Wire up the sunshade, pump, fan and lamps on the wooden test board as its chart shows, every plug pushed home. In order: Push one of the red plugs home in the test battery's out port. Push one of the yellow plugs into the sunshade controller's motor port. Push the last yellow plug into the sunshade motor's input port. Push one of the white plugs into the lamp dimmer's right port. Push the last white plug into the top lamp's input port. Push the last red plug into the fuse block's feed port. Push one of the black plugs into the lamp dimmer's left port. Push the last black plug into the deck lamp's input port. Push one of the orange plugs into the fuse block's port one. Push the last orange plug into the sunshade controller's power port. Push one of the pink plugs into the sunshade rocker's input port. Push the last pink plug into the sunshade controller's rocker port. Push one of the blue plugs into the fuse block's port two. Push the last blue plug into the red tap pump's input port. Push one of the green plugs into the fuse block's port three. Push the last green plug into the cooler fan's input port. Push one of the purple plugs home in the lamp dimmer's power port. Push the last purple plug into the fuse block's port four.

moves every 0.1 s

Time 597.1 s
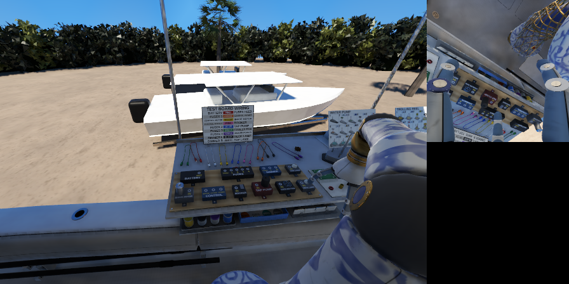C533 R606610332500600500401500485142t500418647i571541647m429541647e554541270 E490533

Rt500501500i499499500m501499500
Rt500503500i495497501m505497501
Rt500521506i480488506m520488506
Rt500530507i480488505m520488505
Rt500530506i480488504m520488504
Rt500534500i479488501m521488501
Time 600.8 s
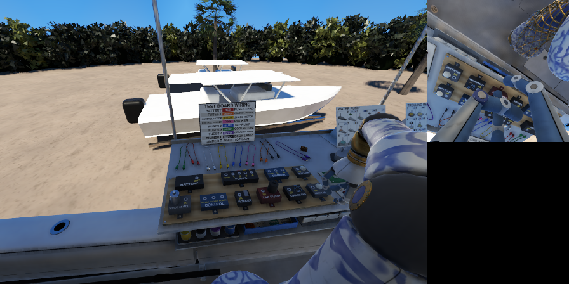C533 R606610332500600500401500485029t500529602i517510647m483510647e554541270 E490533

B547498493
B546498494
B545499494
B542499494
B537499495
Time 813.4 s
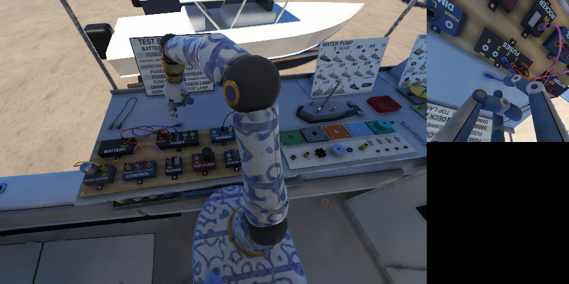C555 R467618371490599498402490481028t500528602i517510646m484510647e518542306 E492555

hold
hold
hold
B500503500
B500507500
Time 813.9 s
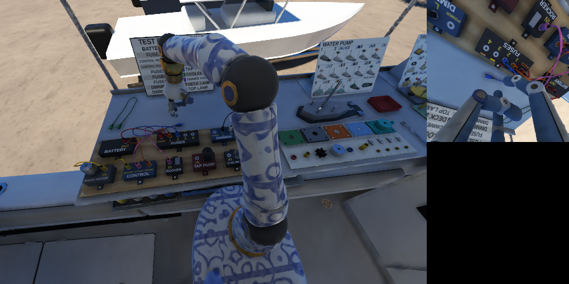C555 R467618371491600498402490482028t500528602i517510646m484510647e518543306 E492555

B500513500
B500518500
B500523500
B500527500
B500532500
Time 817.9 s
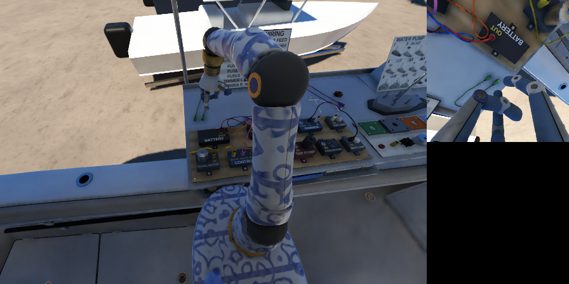C555 R503618382491600498403491477028t500528602i517510646m484510647e530541307 E492555

R555500518500498500500
R555500518
R555500518501498499500
R555500518501498499500
R555500518
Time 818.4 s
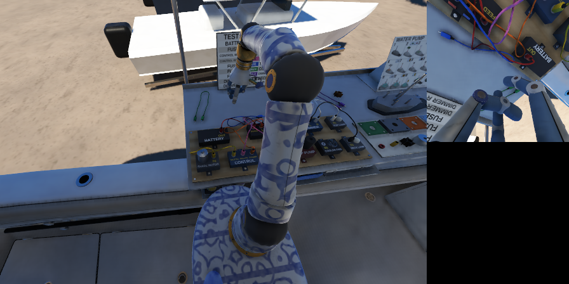C555 R533618392491600498404491474028t500528602i517510646m484510647e540544312 E492555

R555501519500499499500
R554507518501498496500
R551516517503498492500
R543528514505498487500
R535538511506499482500
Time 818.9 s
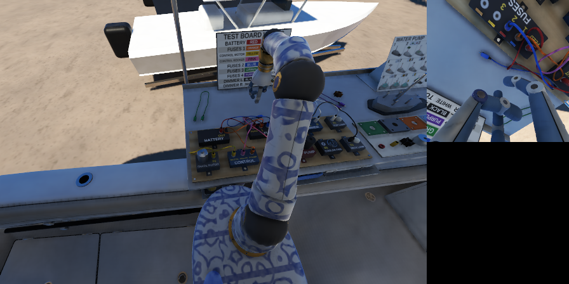C555 R560627400505600501404505471028t500528602i517510646m484510647e548551319 E492555

R524542508507499480500
R515541505507499480500
R509534503506499484500
R505525502505499488500
R502514501504500493500
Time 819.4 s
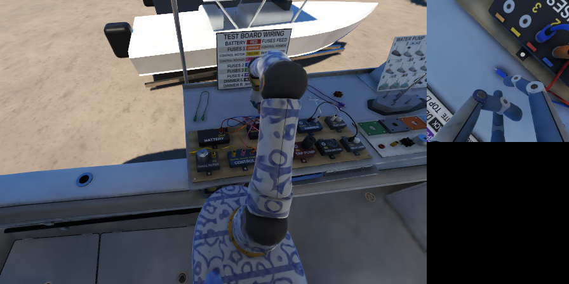C555 R568644403531594509410533471028t500528602i517510646m484510647e541553322 E492555

R500504500502500497500
R500500499
hold
hold
hold
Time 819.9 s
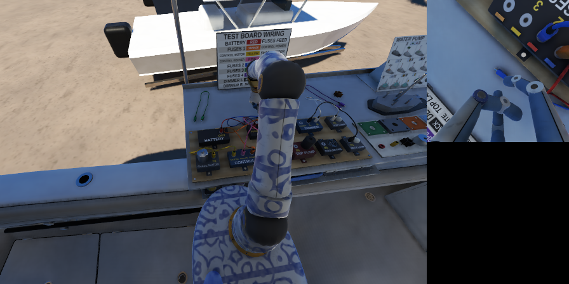C555 R568645403534593511411536472028t500528602i517510646m484510647e540553322 E492555

R502514500501501497500
R504528499502501494500
R503529499502500494500
R503522499501500495500
R502512499
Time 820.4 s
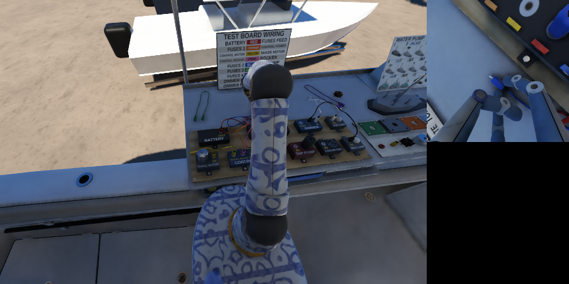C555 R570657402542590512414544473028t500528602i517510646m484510647e536557326 E492555

R500504500
R500500500501500500500
hold
hold
Ri492495500m508495500
Ri483490490m517490490
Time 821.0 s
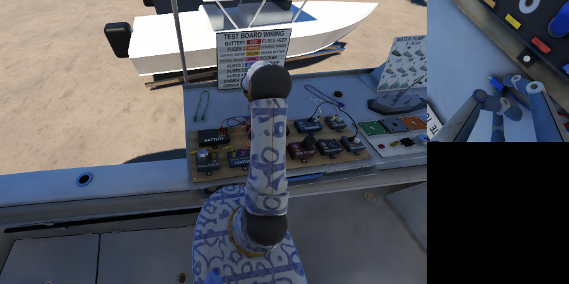C555 R570658403542590513414544474027t500528602i516509647m485509647e536557327 E492555

Ri483490490m517490490
Ri482492489m518491489
Ri480496489m520496489
Ri479499489m521500489
Ri479500489
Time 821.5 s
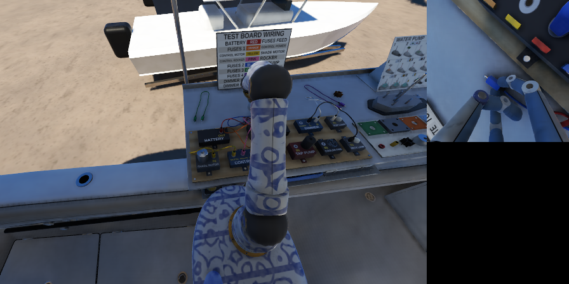C555 R570658403542590513414544473019t500528603i512501643m488501644e536557327 E492555

Rt500500499
Rt500500498
hold
hold
hold
R501487498499502501500
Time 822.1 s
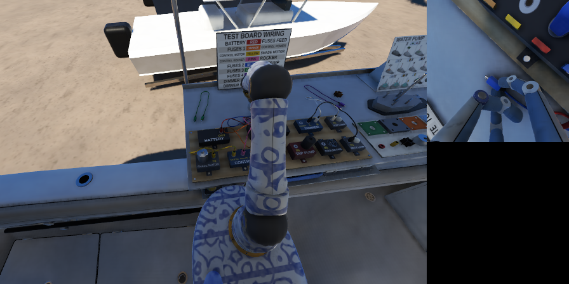C555 R570658403542590513414544473019t500528600i512502644m488502644e536557327 E492555

R503472496499505502500
R504459495499508504500
R505451494499510504500
R506445492499511505500
R507443489499512506500
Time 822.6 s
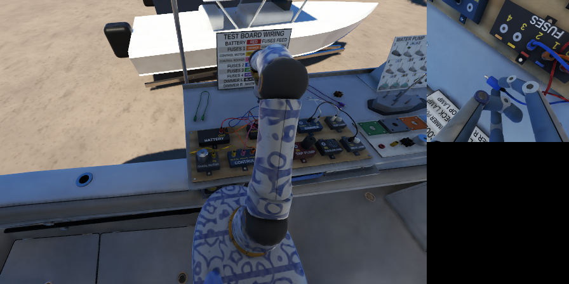C555 R572632399537593505408537488019t500528601i512503644m488502644e539550319 E492555

R512448481498515509500
R518455471499518512500
R524469460500521515500
R528483452501522517500
R530494448502522518500
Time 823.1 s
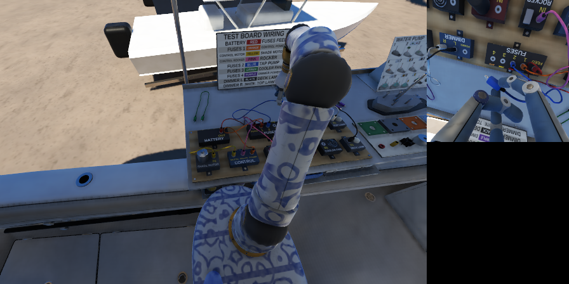C555 R582615379512599498403512523019t500528600i512503644m488502644e547541306 E492555

R530499446504522519500
R529505447507521521500
R528512450509519523500
R525520457511515525500
R520527465514512527500
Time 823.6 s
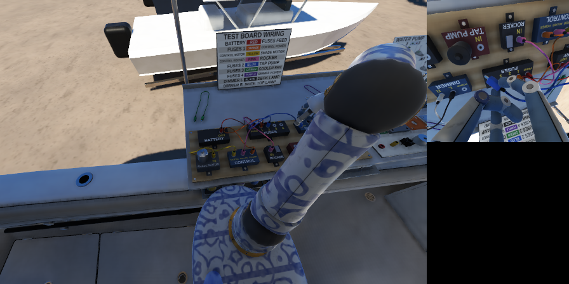C555 R593620355477596514418473550019t500528601i512503644m488502644e555536289 E492555

R515533474517509527500
R512535481518506526500e540516507
R509533487516504523500
R507528491513502518500
R504516495508501511500
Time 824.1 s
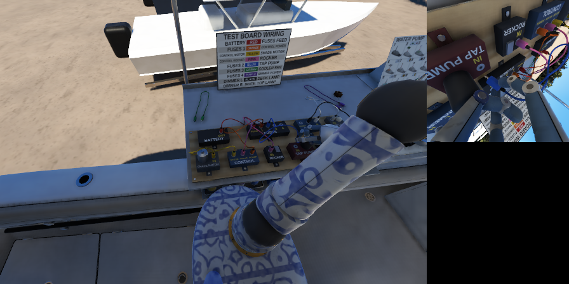C555 R597638346442568544446427541019t500528600i512503644m488502644e574544291 E492555

hold
hold
Rt500500502
R500500499
Rt500500499
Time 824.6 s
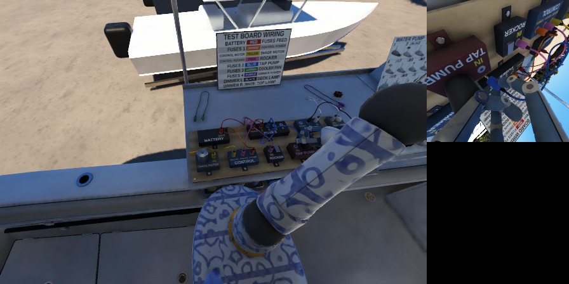C555 R597638346441567545447426541019t500528602i512503644m488502644e577545291 E492555

hold
hold
R498506499
R496512499
R498513500t500499501
R500509500t500498499
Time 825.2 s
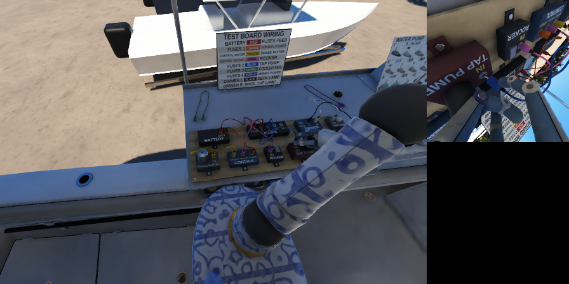C555 R596642346441567545447426541019t500528600i512503644m488502644e578546292 E492555

R502504499t500497498
R503502498
R505500496t500498496i480496488m521496488
R507500495t500498496
R507500494498500497500
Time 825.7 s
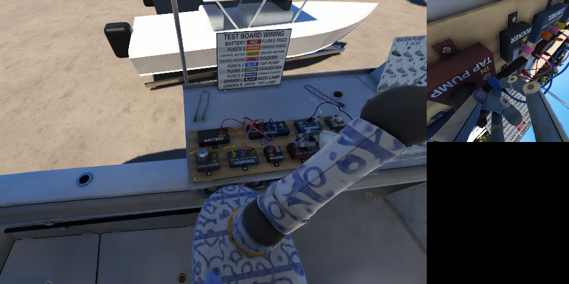C555 R598642345441567545447426541017t500525595i512505644m488505645e579547292 E492555

R507500494496500495500
R504500496494500492500
R502500499492500489500
R500499500490500488500
R500499500491500488500
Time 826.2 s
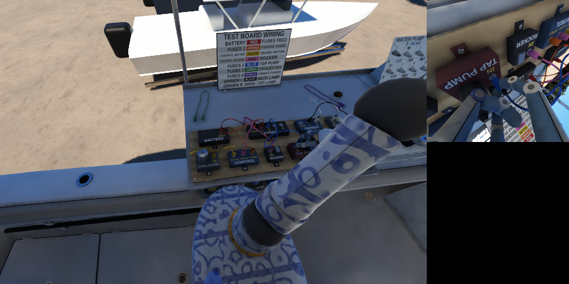C555 R599642343451578538438438547017t500524594i511505643m488505645e572543291 E492555

R500500500494500492500
hold
hold
hold
hold
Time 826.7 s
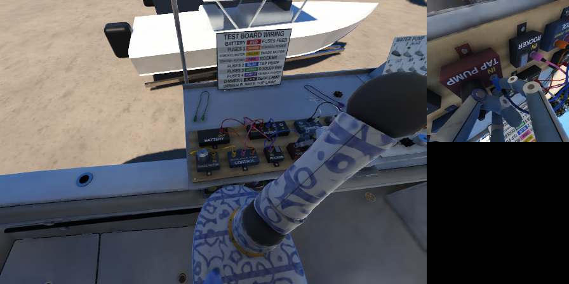C555 R599642343458585532433447552017t500523594i511505643m488505645e569541291 E492555

R502503499
R502504499
R501506500
R500507500
R500508500
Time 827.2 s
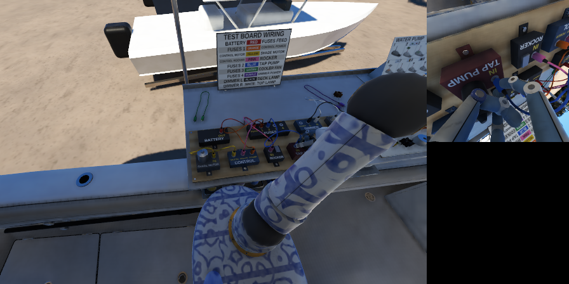C555 R600643343458585532433447551017t500524594i512506643m488506644e569541292 E492555

R500508500
R500508500
R500508500
R500509500
R500510501
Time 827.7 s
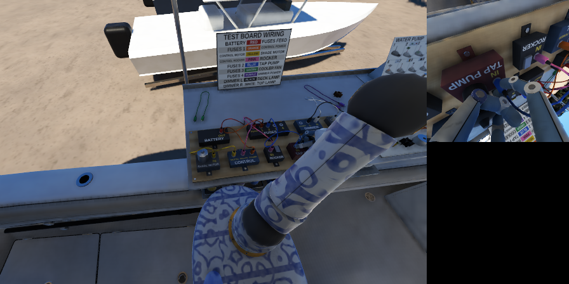C555 R600645343458585533433447551017t500523594i512506643m488507644e570542292 E492555

R499509501
Rt500503504
hold
Rt500503504
Rt500502503
hold
Rt500501503
hold
Ri497500497m504500497
Ri508505499m492505499
Ri508504498m492504498
